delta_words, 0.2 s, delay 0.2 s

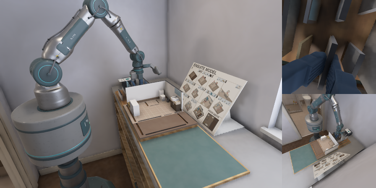R -40 476 1128, 1 100 0, 95 0 30, 7. Base. Camera 562, -3 41 91, 100 7 0

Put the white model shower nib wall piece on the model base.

R up 33 tipaway 0 close 6
